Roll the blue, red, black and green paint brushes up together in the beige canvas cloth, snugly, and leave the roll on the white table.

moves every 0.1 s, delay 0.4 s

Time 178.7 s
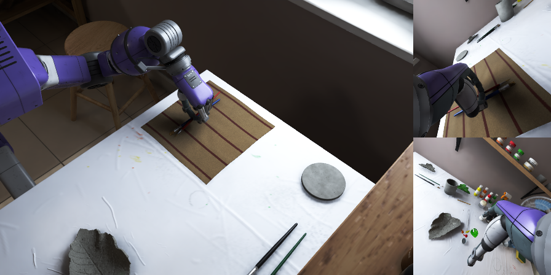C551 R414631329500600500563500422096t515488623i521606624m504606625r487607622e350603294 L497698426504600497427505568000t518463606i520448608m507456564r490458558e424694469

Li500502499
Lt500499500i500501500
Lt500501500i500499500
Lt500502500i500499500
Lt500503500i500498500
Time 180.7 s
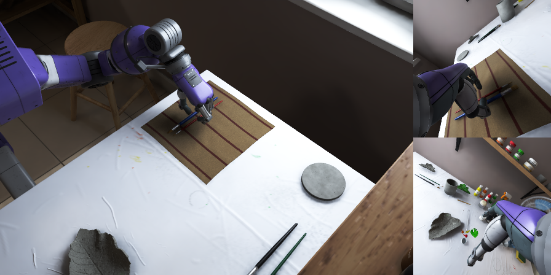C551 R414631329500600500563500422096t515488623i521606624m504606625r487607622e350604294 L497696426504600497426505568014t517475606i518436608m507457574r490460566e425694469

L518496452500501500500
L518499450
L518499449
L518499448
L518500450
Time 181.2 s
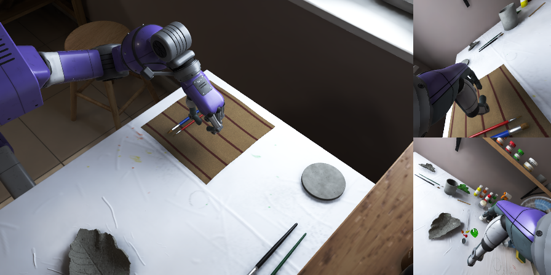C551 R414631329500600500563500422096t515488623i521606624m504606625r487607622e350603294 L504689410504600497427505568008t517470606i518436608m507457574r490460566e437686467

L516500455
L514499461499501499500
L513499465e518420486
L515498463e516408472
L516499460e514427457
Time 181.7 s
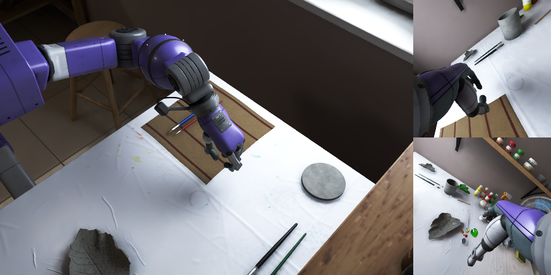C551 R414631329500600500563500422096t515488623i521606624m504606625r487607622e350603294 L512689386503600498427504568008t517470607i518436608m507457574r490460566e454668461

L515501453
L517500450
L518501451
L518503453
L518507461
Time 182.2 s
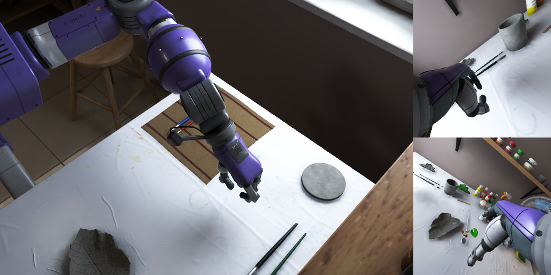C551 R414631329500600500563500422096t515488623i521606624m504606625r487607622e350603294 L521688364504600498427504569008t517470607i518436608m507457574r490460566e464629449

L518510468
L516512479
L513511486
L508507492
hold
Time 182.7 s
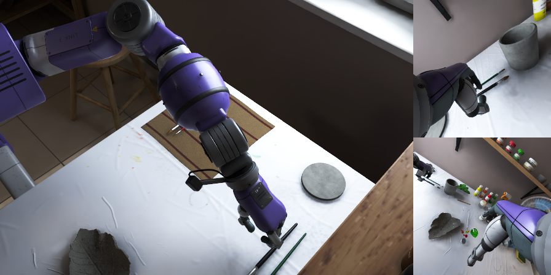C551 R414631329500600500563500422096t515488623i521606624m504606625r487607622e350603294 L530690341504600498428504569008t517470607i518436608m507457574r490460566e470621420

hold
hold
L499507500500501500500
L499514501
L499516501
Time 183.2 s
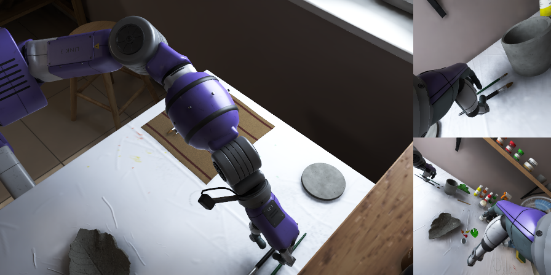C551 R414631329500600500563500422096t515488623i521606624m504606625r487607622e350603294 L535694335504600497428505569008t517470607i518436608m507457574r490460566e472626410

L499514501
L498511502
L496507504
L494505505
L494503505
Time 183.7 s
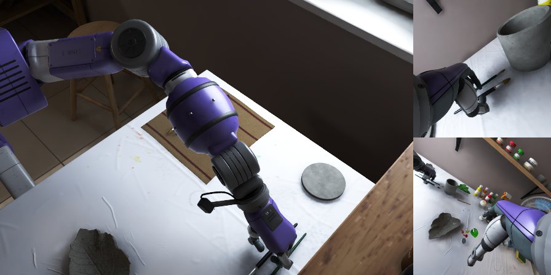C551 R414631329500600500563500422096t515488623i521606624m504606625r487607622e350604294 L534699336504600497428505570008t517470607i518436608m507457574r490460566e472627410

L496503504
Lt500502501
Lt500503501i500501500
L500502501t501500500i500503499m500500499r500500499
Lt501499499i501505498m500500497r500500497
